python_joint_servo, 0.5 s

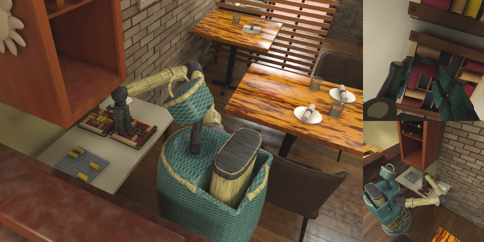R joints 105 49 84 123 -78 -89 67, 601 -144 80, 0 0 -100, 10 -100 0, 48. Torso joints 407. Base. Camera -338 755 1202, 40 -66 -64, -83 -55 5
arm.servo_j([1.841, 0.858, 1.464, 2.140, -1.369, -1.561, 1.173])
arm.gripper.move(0.048)
torso.move(0.407)
base.move(0.000, 0.000, 0.000)

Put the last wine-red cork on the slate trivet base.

arm.servo_j([1.808, 0.859, 1.447, 2.148, -1.410, -1.536, 1.182])
arm.gripper.move(0.039)
base.move(0.000, 0.000, 0.001)
